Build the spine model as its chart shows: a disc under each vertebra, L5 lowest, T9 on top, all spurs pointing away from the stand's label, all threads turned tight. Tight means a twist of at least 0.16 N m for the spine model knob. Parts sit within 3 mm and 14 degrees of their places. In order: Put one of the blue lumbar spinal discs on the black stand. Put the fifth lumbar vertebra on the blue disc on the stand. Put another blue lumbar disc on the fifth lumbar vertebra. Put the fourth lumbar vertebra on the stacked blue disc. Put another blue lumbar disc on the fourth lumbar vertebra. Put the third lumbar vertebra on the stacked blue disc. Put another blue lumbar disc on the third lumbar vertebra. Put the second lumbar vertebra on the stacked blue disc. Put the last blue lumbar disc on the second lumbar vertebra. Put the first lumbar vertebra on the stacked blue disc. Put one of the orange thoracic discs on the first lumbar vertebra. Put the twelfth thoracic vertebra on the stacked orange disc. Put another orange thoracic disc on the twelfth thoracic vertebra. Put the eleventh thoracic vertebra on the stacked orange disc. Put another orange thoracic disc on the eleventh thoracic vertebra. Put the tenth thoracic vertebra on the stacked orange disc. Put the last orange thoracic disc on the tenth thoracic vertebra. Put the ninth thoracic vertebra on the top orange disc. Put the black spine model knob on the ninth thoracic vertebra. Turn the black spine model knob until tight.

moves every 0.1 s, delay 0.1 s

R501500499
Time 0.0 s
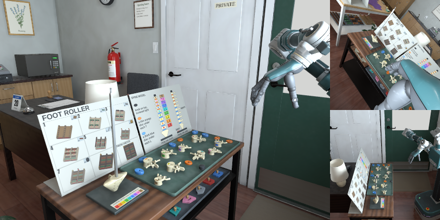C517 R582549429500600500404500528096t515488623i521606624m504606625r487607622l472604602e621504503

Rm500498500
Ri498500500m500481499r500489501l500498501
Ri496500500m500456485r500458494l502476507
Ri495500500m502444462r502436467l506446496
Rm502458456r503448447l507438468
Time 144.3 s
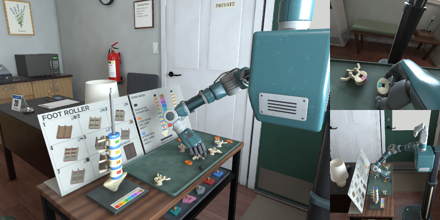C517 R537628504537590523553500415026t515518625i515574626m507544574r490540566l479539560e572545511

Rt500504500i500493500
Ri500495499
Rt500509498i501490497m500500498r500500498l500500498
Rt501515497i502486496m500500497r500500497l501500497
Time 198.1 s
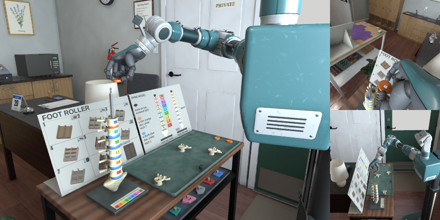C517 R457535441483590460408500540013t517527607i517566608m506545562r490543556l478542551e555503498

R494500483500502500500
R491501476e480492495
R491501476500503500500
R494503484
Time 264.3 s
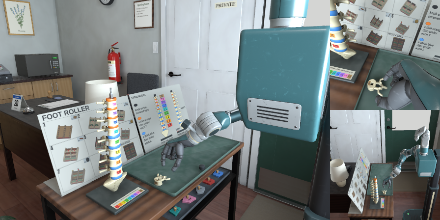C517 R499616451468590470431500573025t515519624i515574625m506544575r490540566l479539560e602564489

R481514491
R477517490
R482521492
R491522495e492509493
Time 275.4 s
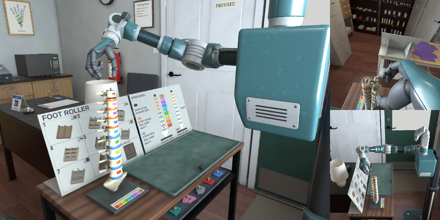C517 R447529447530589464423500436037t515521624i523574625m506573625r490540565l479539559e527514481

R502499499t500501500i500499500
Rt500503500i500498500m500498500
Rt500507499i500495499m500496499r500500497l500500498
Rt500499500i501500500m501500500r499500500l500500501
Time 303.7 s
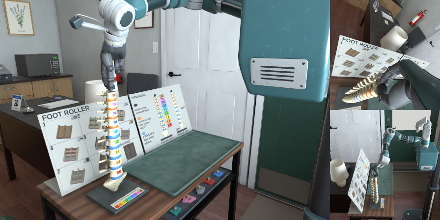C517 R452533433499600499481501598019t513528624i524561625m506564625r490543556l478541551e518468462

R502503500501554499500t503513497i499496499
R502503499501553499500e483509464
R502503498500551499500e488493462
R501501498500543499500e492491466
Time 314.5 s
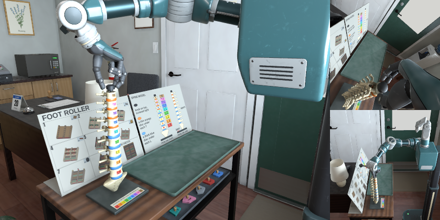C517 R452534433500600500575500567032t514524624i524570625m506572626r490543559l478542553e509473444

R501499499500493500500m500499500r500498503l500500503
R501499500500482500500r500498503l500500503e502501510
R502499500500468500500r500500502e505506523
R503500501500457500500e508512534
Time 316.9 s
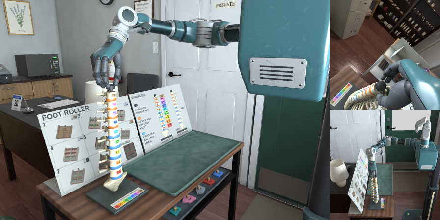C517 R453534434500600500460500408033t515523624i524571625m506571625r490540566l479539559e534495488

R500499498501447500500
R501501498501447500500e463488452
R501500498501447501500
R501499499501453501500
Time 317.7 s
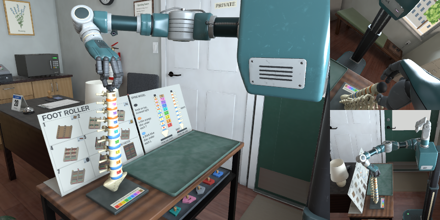C517 R453534433500600499577499436033t515523624i524571625m506571625r490540566l479539559e511489457

hold
Rt500499501m500499500
Rt500504501i500496501m500495500
Ri500496500
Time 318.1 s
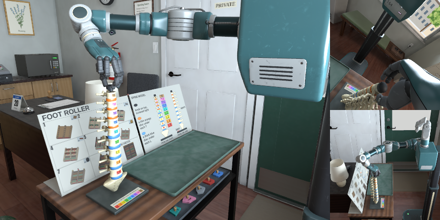C517 R453534433500600499578499438033t515522624i524571625m506571625r490540566l479539559e510488456

Rt500506500i500495500m500495500
Rt500506500i500494500m500499500
Rt500506500i500495500
Rt500503500i500497500
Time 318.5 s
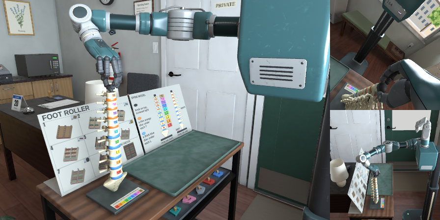C517 R453534433500600500578500438023t515529625i524565626m506567626r490540566l479539559e510488456

Rt501505498i499498499m500496498
Rt501509497i499496499m500493498r500500497l500501498
Rt501513496i499494498m500491497l501500497
Ri499493498m500492498l501501497
R502500499500507500500i499493498r500500497l501501498
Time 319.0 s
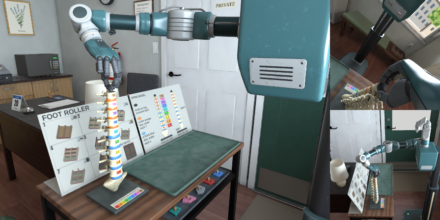C517 R453534433500600500578500438020t515530624i524564625m506566625r490540563l479539557e510488456

R501501499500518500500l501500498
R501501499500532500500r500500497l500500498e515502532
R501501499500544500500m500492497r500500497l500500498
R500500499500551500500
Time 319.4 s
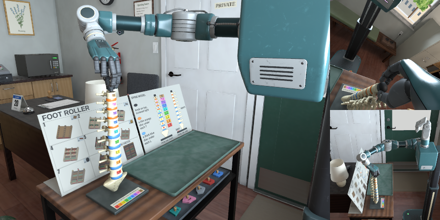C517 R453534433500600500555500416019t515530624i524564625m506566626r491540560l479540555e514489463

R500500499500553500500r499501497l500501498e536501549
R499500499500553500500
R499500499499553500500e537488538
R499500500499553501500r500501499l500501498
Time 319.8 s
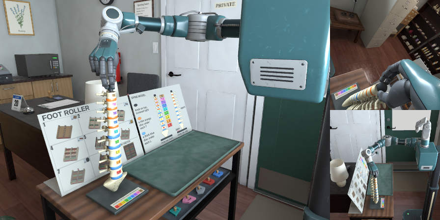C517 R453534433501600501485501401020t515530624i524564625m507566625r490541557l478541552e528489482

R499500499500552501500
R499501499500548501500e521459509
R498500500500543501500r500501499
R498500500500540500500
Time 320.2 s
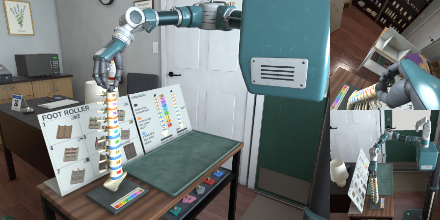C517 R453534433500600500425500434020t515530624i524564625m507566625r490542556l478542551e540478490

R498501500500538500500
R499501500500537500500
R499501500501537500500e494481485
R499501501501542500500m499494498e488502490
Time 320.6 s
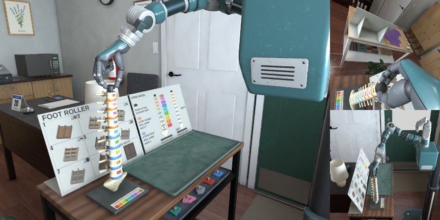C517 R453534432501600499401501487020t515529624i524563625m507565625r490543556l478542550e540458483

R499501501501549500500
R499501501501553500500
R499501500502554499500
R499501500502554499500
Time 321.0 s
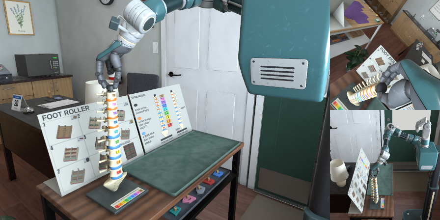C517 R453534432500600498411501546020t515529625i524563625m506564625r490543556l478542550e534458477

R499501500502553499500e469510465
R500501501501553500500e468533476
R500501501501553499500e468552482
R501501501501554499500e471547476
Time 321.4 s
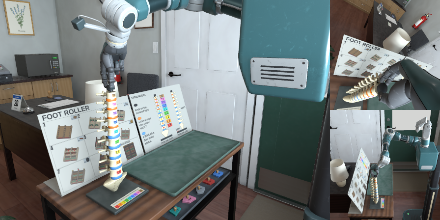C517 R452534432499600499466501594019t514529625i524562625m506564625r490543556l478542550e522463465

R501501500501554498500
R502501499501553499500t503515496i499497499m500496499e482515466
R502501499500552499500e486497462
R501501499500545499500e491491465
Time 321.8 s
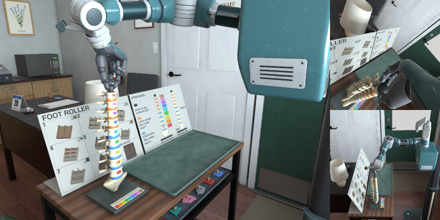C517 R452534433500600500540501592019t513529624i524563625m506565625r490543556l478542550e512476455

R501500499500536499500e493494471
R501500499500522500500t503513496i499494498m500494498
hold
R502501499500502500500
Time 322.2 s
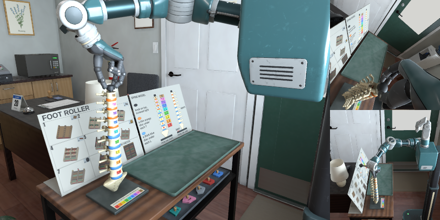C517 R452534433500600500575500566019t514530624i524564625m506566626r490543556l478542550e509473444

hold
Rt503511497i499495499
Rt501505499i500498499m500498499
Rt499500500i500501500m500501500
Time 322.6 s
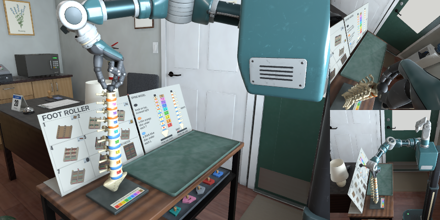C517 R452534433500600500575500566020t515530624i524564625m506566625r490543556l478542550e509474444

Rt499499500i500501500
Rt500498500i500502500m500502500
Rt500498500i500502500m500502500
R501500499t500495500i500504500m500505500
Rt500495500i500505500r500497503l500499501
Rt501496500m500502500r500498506l501498505
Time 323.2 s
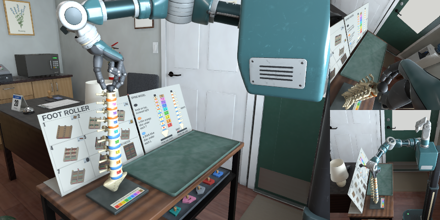C517 R452535433500600500575500566029t514525624i524568625m506570625r490542556l478542551e508474444

Rr500499505l501497505
R501499499500499500500r500500503l501499506
R502499500500491500500r500500502
R502499500500479500500r500500502l500500503e503499512
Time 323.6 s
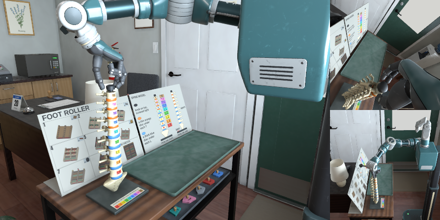C517 R452535433500600500574500567033t515523624i524571625m506571625r490540561l479539557e509473445

R503499500500465500500r500500502e506505525
R502500500500455500500r500500502l500500502e509509533
R501499500500449501500r500500502
R501499500500448501500r500500502e515503537
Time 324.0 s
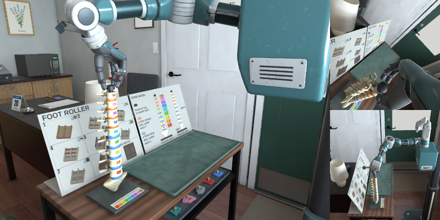C517 R452535433501600500531500595033t515523624i524571625m506571625r490540564l479539559e513474456

R502499500500448501500
R502500500500448500500
R501499500500447501500
R501499499500447501500e528498539
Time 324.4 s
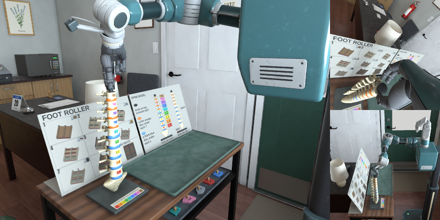C517 R453534433501600500458500591033t515523624i524571625m506571625r490540566l479539560e522474471

R502500499500448500500
R501500499500448500500e531506537
R501500499499448500500
R500499500499448501500e528512529
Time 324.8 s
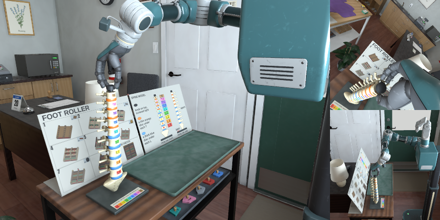C517 R453534433501600501411500546033t515523624i524571625m506571625r490540566l479539560e531474482

R500500500499450501500
R500500499499454501500
R500500498499456500500
R499500499500457500500
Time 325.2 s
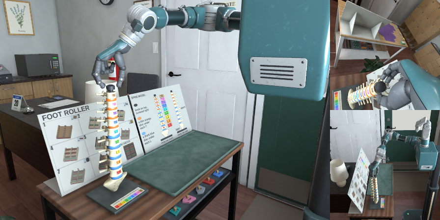C517 R453534433500600501403500478033t515523624i524571625m506571625r490540566l479539560e541480491

R499499499500458500500
R500500499499455500500e487537493
R500500499499452500500
R501501499500449500500e473520477
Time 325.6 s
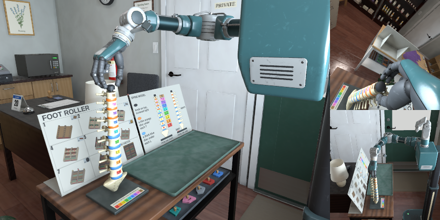C517 R453534433500600500440500420033t515523624i524571625m506571625r490540566l479539560e537494490

R500499498501447501500
R501500497500447501500e464499463
R501500497500447500500
R501500498501447500500
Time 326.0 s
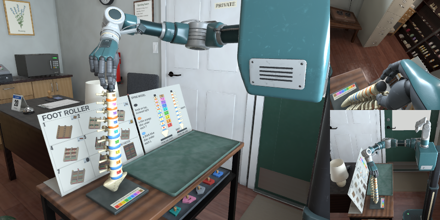C517 R453534433500600499508499400033t515523624i524571625m506571625r490540566l479539560e523495477

R501501498501447500500
R501500498501454501500
R501500499502464501500
R501499500502479500500e490479473
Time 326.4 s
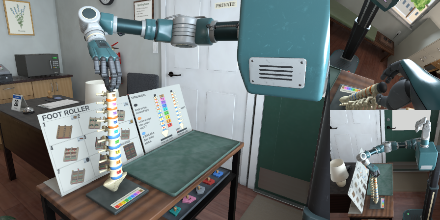C517 R453535433500600498565499424033t515523624i524571625m506571625r490540566l479539560e513493462

R502499500502491500500
hold
R502500500
hold
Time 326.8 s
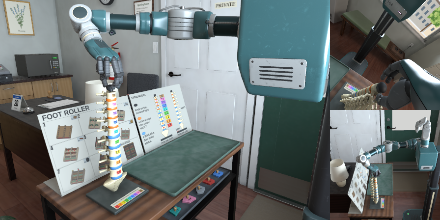C517 R453534433500600499579500438033t515523624i524571625m506571625r490540566l479539560e511488457

Rt500501500i499499500m501498500
Rt500505500i499496500m501495500
Rm500495500
Rt500504500i500496500m500495500
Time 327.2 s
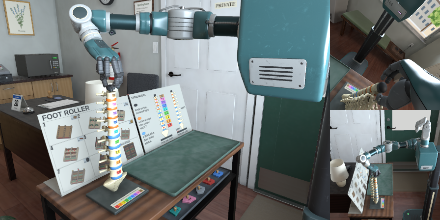C517 R453534433500600500578500438031t515524624i524570625m507569625r490540566l479539560e511488456

Rt500504500i500496500m500495500
Rt500504500i500496500m500499500
Rt500501500i500496500
Rt500501500i501500500m500497499
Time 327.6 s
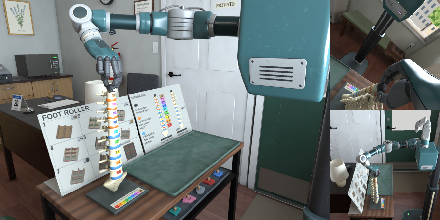C517 R453534433500600500578500438022t515528625i524565626m506567626r490540566l479539560e511488456

Rt501506498i500498499m500494498r500500499l500500499
Rt501511497i499496498m500492497r500500497l500500497
R501500499500501500500t501513496i499494498m499492497l501500497
R501500500500509500500t501512497m499492497r500500497
R501501500500521500500i499495499r500500497l501501498
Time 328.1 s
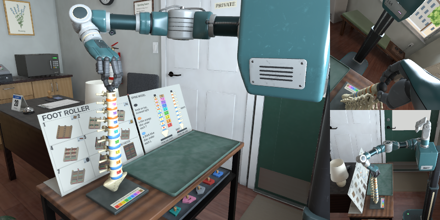C517 R453534433500600500577500437020t515530624i524564625m506565626r490540563l479539557e511488456

R501501500500535500500t501511497l501500498
R501500500500546500500r500500497l500500498e524504546
R501500500500551500500r500500497l500500498
R500500500499553500500e535499548
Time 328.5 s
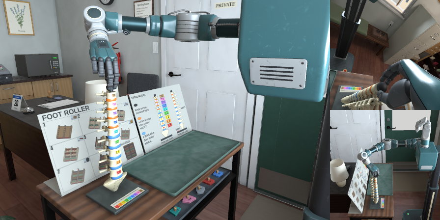C517 R453535433500600501536501407020t515530624i524565625m506565625r490540560l479540555e517490469

R500500500499554500500r500501498l500501498
R500500500499554500500e537486537
R499500500500553501500
R499500499500551501500t500510497i499494498r499501499l500501498e527467518
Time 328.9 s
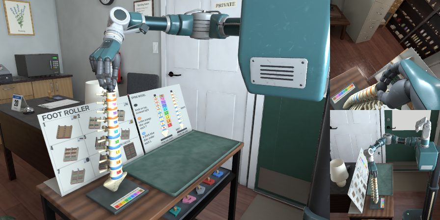C517 R453535433501600500463500407020t516531624i524565625m506565625r491541558l479541553e532487486

R499500499500547501500e520457507
R499500499499542500500
R499500500500538500500t499511497r500501499e507452488
R499500500500537500500
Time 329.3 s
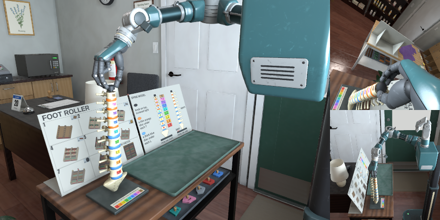C517 R453535433501600499415500447020t516530624i524564625m506564625r490542557l478542551e541471489

R499500500501537500500e498461478
R499501500501537500500e493485486
R499501500501542500500e487504491
R499501500501549500500
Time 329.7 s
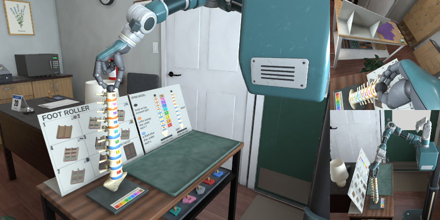C517 R453535433501600500400501496020t516529624i524564625m506564625r490542556l478542551e540457482

R499501500501553500500
R499500500501554500500t499512497i499495499m500495499r500501500
R499501500501554500500e472495460
R500501500501553499500e470510465
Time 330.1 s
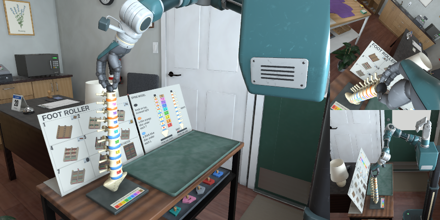C517 R453535433499600499429500571020t514528624i524563624m506563625r490543556l478542551e528456469

R500501500501553499500e468534476
R500501500500553499500e468554484
R501501500500553499500e470558481
R501501500500554498500t503514497i499498500
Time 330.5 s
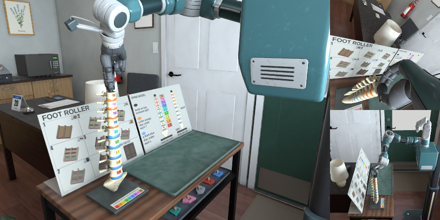C517 R452534433499600499486500599020t512528624i523562624m506564626r490543556l478542551e518467463

R501502499500554498500e483512465
R501501498500552499500e487491460
R501500498500544500500t505513497i500497499e491488465
R501501499500535500500e494494473
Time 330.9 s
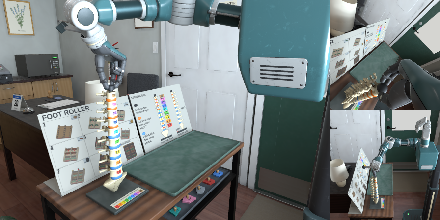C517 R452534433500600500556500583020t512529624i523564625m506565626r490543556l478542551e510475451

R501501499499520499500
R501501499499508500500
R501501499m500492497
hold
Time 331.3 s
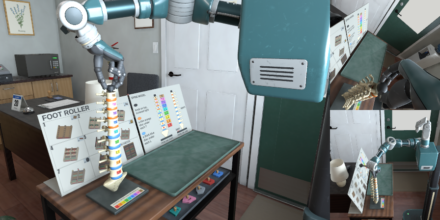C517 R452534433500600500575500566020t514529624i524564625m506565626r490543556l478542551e509473444

Rt503510497m500494498
Rt501504499i500499499m500498499
Rt500499500i500501500m500501500
Rt500499500i500501500m500501500
Rt500498500i500502500m500502500
Rt500498500i500502500m500502500
Rt500495500i500505500m500505500r500499501l500500501
